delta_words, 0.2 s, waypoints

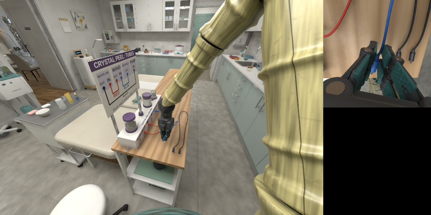R 25 535 456, 0 100 0, 85 0 -53, 12. Base. Camera 622, 0 57 82, 100 0 0

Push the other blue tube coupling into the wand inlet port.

R left 10 up 4 away 44 cw 16 close 12 B500500500
